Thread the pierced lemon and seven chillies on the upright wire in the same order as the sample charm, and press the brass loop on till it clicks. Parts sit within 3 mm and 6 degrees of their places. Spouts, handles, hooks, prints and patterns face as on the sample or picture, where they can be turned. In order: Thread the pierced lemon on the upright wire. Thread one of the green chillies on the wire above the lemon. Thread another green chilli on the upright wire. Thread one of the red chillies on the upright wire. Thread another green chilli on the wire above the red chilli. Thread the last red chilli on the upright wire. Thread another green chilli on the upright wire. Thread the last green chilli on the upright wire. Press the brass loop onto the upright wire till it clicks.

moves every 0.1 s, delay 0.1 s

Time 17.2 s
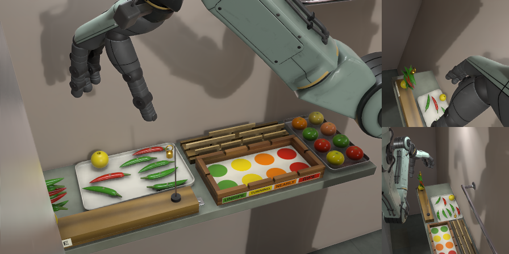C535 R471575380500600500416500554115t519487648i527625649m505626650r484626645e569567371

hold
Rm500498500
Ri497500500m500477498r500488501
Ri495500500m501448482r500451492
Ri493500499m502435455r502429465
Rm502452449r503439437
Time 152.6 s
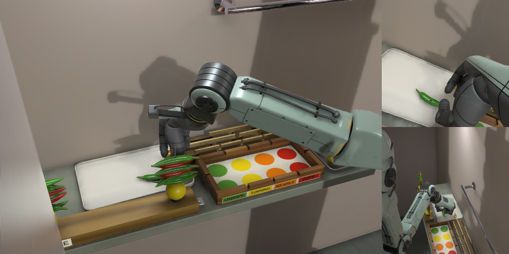C535 R489638418483597485474510596006t523539629i524574630m508553589r487548579e592592375

R494512497500501500500
R491518496
R489520495499501500500
R491517496
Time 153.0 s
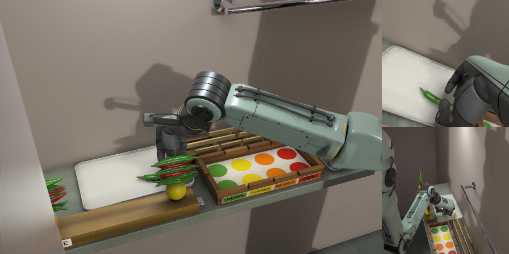C535 R485644416483597485475510596006t523539629i524574630m508553589r487548579e589591375

R495511498
R499505499
R500501500
hold
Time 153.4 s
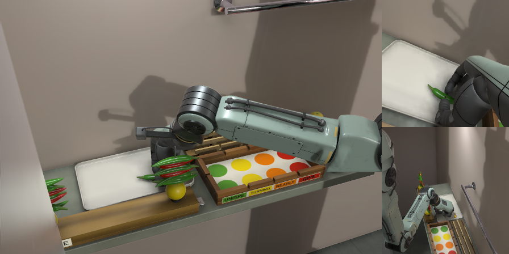C535 R483648416483597484476511596006t523539629i524574630m508553589r487548579e588591375

Rt499502499i500498500
Rt500506499i501495500
hold
Rt500504500i500495500
Rt500499499i500499499
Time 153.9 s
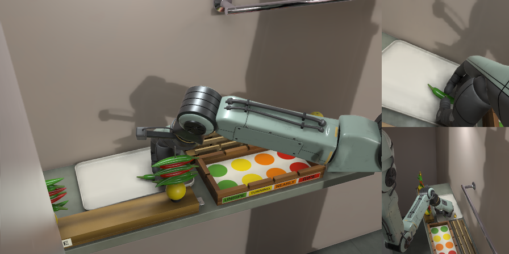C535 R483648416483597485476511596000t522543629i524571631m508553589r487548579e588591375

Rt500501498i500497498m500500498r500500498
Rt501504497i501496497m500500496r500500496
Ri501496498
Rt501506498i501495498m500500496r500500496
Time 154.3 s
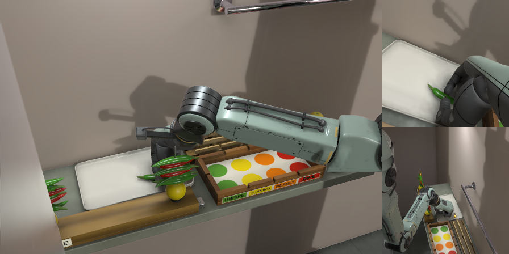C535 R483648416483597484476511596001t522542628i524570630m508553586r487548577e588591375

Rm500500496r500500497
Rm500500496r500500497
Rm500500496r500501497
Rm500500496r500501497
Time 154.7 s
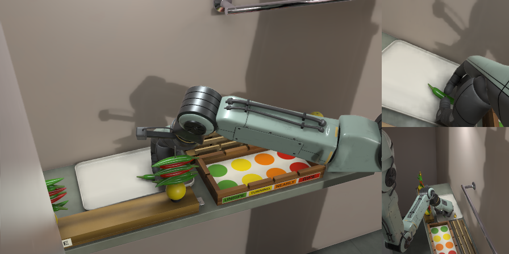C535 R483648416483597484476511596000t523542628i524570630m508553582r487549573e588591375

R500499500
R499493500m500500497r500501497
R497486499
R495473498m500501498r500501498
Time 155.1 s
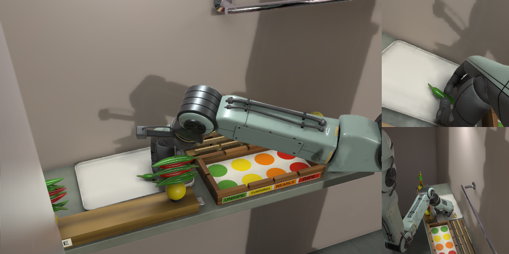C535 R483646416483597485476511596000t523542629i524570630m508553578r487550569e588591375

R495462496501499500500m500501498r500502498
R498455494501497500500
R503453491501496500500
R507453488501496500500
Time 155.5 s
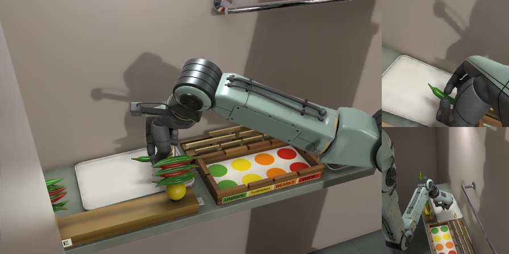C535 R482629413482597485473510596001t523542629i524570630m508554576r487552567e586591375

R511455486500495500500
R515459482500495500500
R517465477501496500500
R518477472501497499500
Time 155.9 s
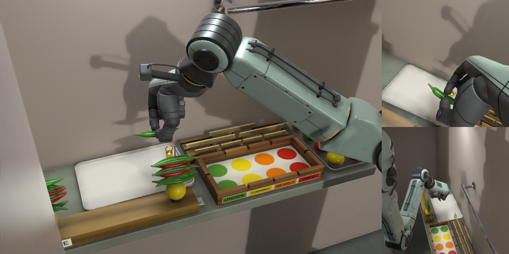C535 R487609406482597486467508594001t523542629i524570630m508554575r487552567e588591374

R517490469500498499500
R513499475
R508502484
R504502492
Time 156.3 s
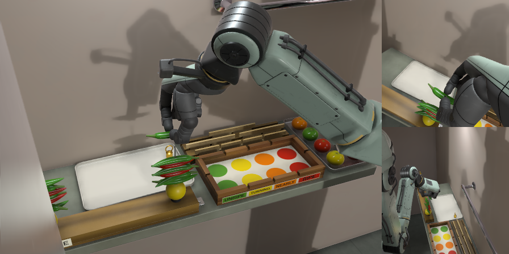C535 R494605395483598486465507593001t523542629i524570630m508554575r487552567e593592372

hold
hold
hold
R501502500499498499500
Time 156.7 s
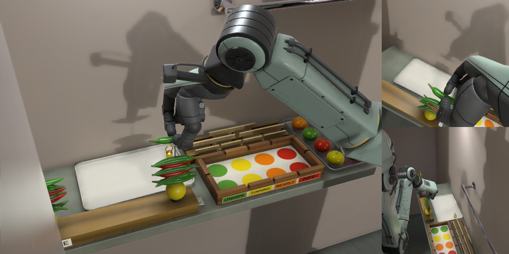C535 R494605394483598486465507593001t523542629i524570630m508554575r487552567e593592372

R501504500499496499500
R501507501500496499500
R500511500500498499500
R500515500
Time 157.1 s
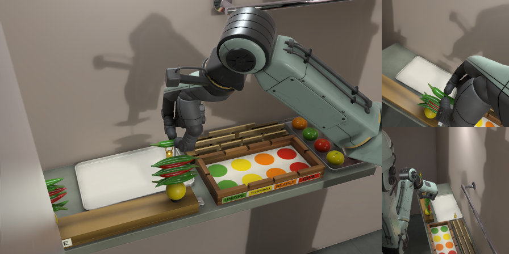C535 R495609394486598484460509591001t523542629i524570630m508554575r487552567e594592372

R500518500
R500516500
R500512500
R500506500
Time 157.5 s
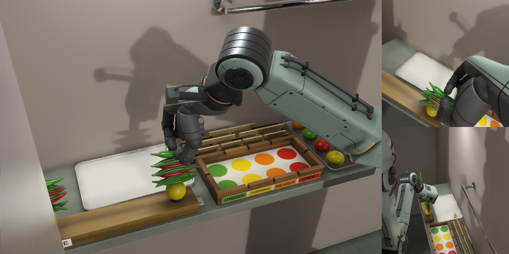C535 R495615394486598484461509591000t523542628i525570630m508554575r487552567e597592372

hold
R500502500
hold
Rt500504498i500497499
R500501500t500501500i500499500
R500500500t500499500i500501500
R500499500
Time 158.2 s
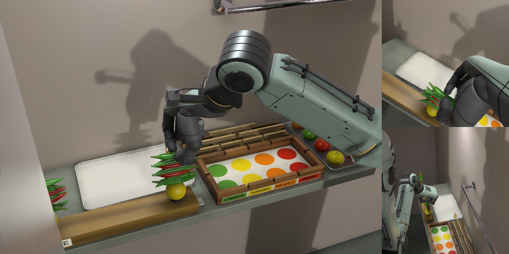C535 R495615394486598484461509591001t523542628i524570630m508554575r487552567e598592372

R500500500t500499500i500501500
Rt500498500i500501500
R501499500t500496500i500504500
R505495502t500494500i499506500m500499504r500498504
R510490507t500496500m500499507r500497507
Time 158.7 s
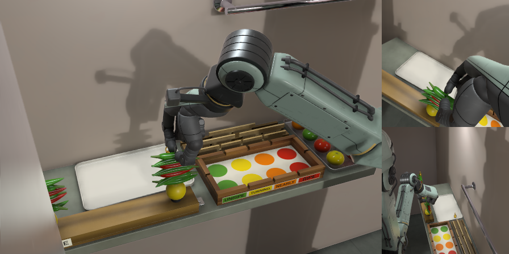C535 R496614394486598484461509591007t523538628i524574630m508554576r487552568e598592372

R513488518500506503500i499503501r500497509
R514489527500512505500m500500507r500498508
R508496532501515506500m499500507
R501503533502517507500m499500506r500500503
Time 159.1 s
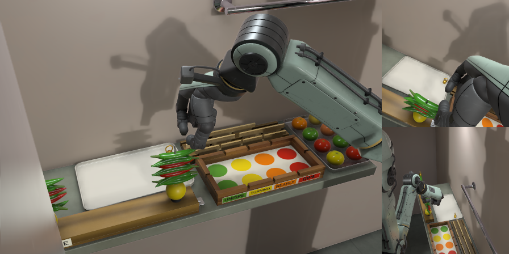C535 R500610405477597487474506596010t523536628i523577631m508553585r487548578e602592372

R497508532502517507500m500500504r500500502
R497511532503517507500m500500502
R497517532503516506500
R498522529503514505500
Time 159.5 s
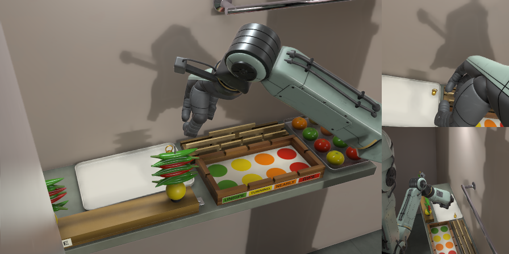C535 R499615420465594498499502600010t523536628i523577631m508552589r487548580e601592372

R499522520502509503500
R500518510
R500510504
hold
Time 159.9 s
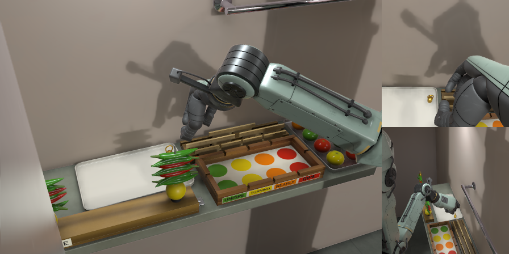C535 R498623426463593502507501600010t523536628i523577631m508552589r487548580e602592372

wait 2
Rt500499502i500501502
Rt500493510i498511512
Rt500478519i496528519
Rt501461518i497540515
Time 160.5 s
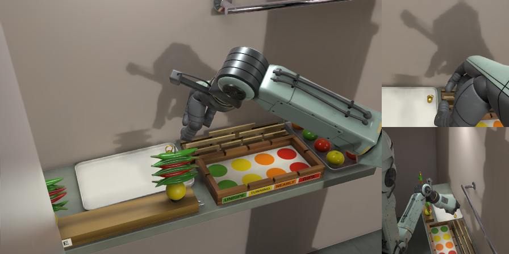C535 R498623426463593502507501600017t523532634i522584639m508553589r487548580e602592372

Rt500463510i499534505
Rt498473501i501517499
Rt496488498i500507498
Rt497494498
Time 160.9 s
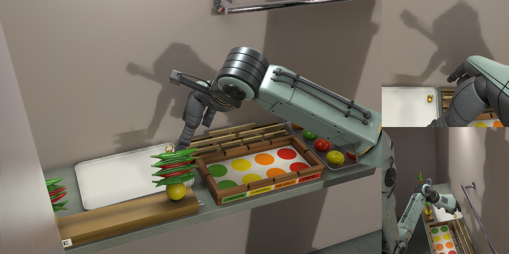C535 R498623426463593502507501600078t522491648i520622649m508553589r487548580e602592372

hold
Rt500499500
hold
hold
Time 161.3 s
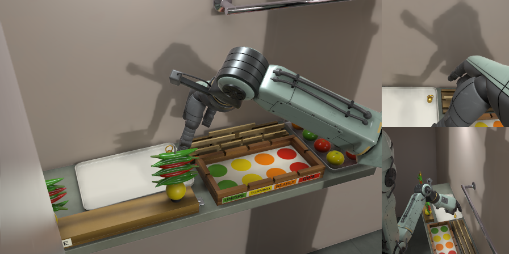C535 R498623426463593502507501600083t519487647i520625648m508553589r487548580e602592372

R500501501t500507502i500492502
R499502502t500510501i500489502
R499502503t500511501i500487501
R499502503t500510500i500489500
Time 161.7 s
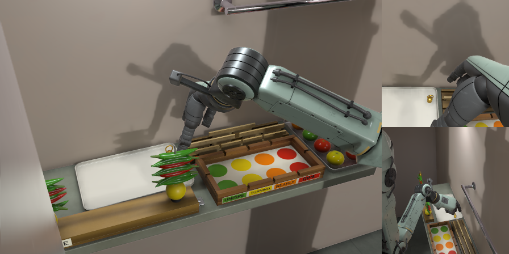C535 R498623427463593502507501600070t520495649i520616650m508553589r487548580e602592372

R499502502t500509500i500489500
R499501502t500510500i500489500
R499501503t500511500i500489500
R499502503t500510500i500489500
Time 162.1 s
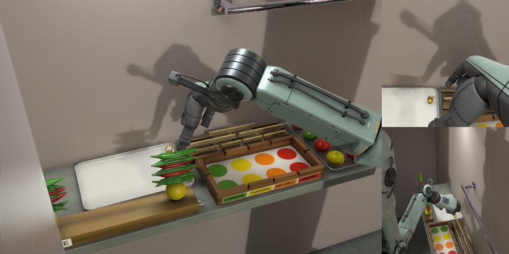C535 R498624428463593502507501600052t520506649i520602650m508553589r487548580e601592372

R499502503t500510500i500489500
R499502502t500509500i500489500
R499502502t499509500i500489500
R499502503t500510500i501489500
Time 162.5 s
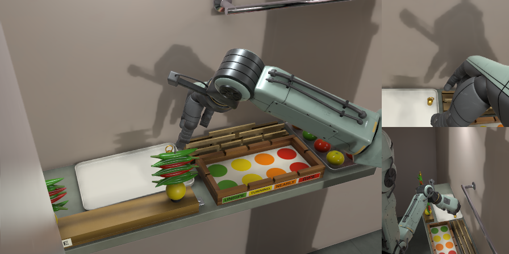C535 R497625429463593502507501600033t520518649i520588650m508553589r487548580e601592372

R499502503t500510500i500495500
R499501503t500511500i500495500
R499501503t500500499i500498500
R499502502t500503499i501492499m500500499r500500499
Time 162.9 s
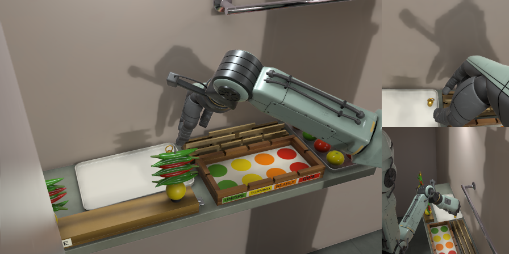C535 R497626430463593502507501600017t519530649i520581650m508552589r487548580e600592373

R499502502i500498500m500500501r500501500
R499502503t500504500i500499500r500501500
R499502503t500503500m500500501r500500501
R499502502t500504500
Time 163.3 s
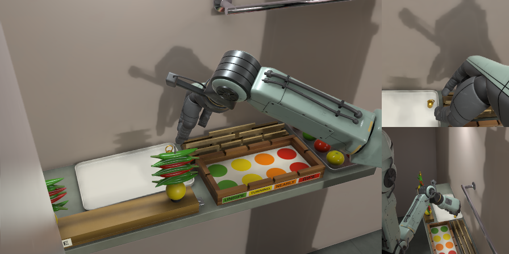C535 R496627431463593502507501600014t520532648i521577650m508552590r487549580e599592373

R499502502t500501500i500497500m500500499r500499500
R500502503t500505499i501493498m500500497r500500497
R500502503t500501500i499500500m500500499r500500499
R499502502i500502500m500500501
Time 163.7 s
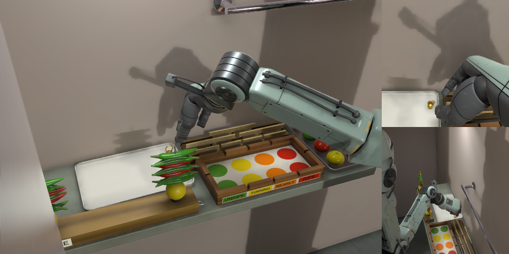C535 R496628433463593502507501600008t520535648i521573649m508552588r487548578e599592373

R499502502r500500502
R499502503r500500501
R499502503
R499501502
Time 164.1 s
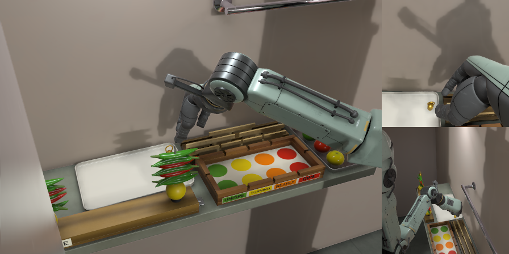C535 R496629434463593502507501600010t520535648i521576650m508552590r487548580e598592373

R500501501
hold
R500500500
hold
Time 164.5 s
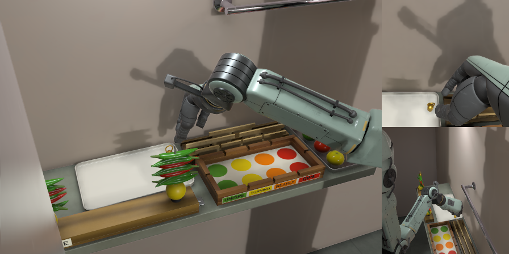C535 R496629434463593502507501600010t520535648i521576650m508552590r487548580e598592373

hold
R500503500
R500506500
R500505500
hold
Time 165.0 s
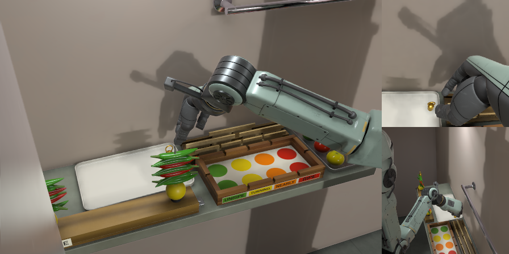C535 R495631434463593502507501600010t520535648i521576650m508552590r487548580e598592373

hold
hold
R497506500
R494512500501500501500
R490517501501499501500
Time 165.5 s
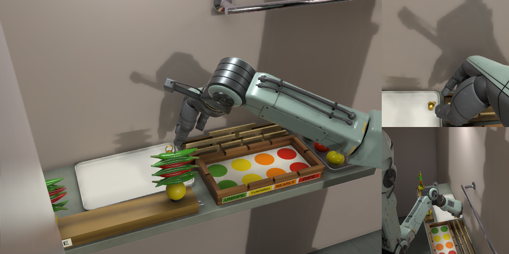C535 R495633434463593502507500600010t520535648i521576650m508552590r487548580e598592373

R488519501
R490516501
R495511501
R499505500
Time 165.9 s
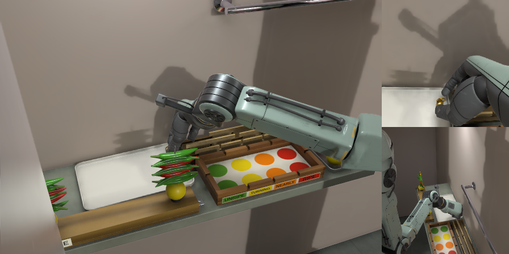C535 R490640435462593502506500600010t520535648i521576650m508552590r487548580e595592374

R500501500
hold
Rt500501500i500499500
Rt500504500i500496500
hold
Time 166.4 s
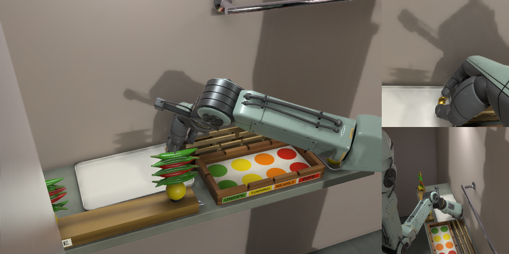C535 R490641435462593502506500600009t520536648i521575650m508552590r487548580e595592374

Rt500504500i500496500
Rt500503500i501496500
Rt500503500i501496500
Rt499503500i500496500
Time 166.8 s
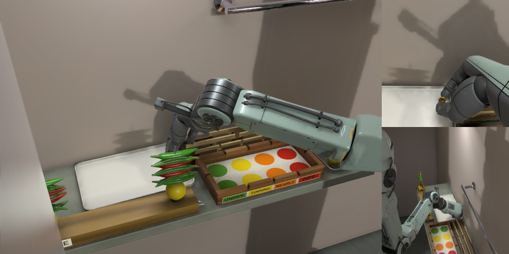C535 R490641435462593502506500600002t520540648i522570650m508552590r487548580e595592374

Rt500503500i500496500
Rt500503500i500496500
Rt500504500i500496500
Ri501496500
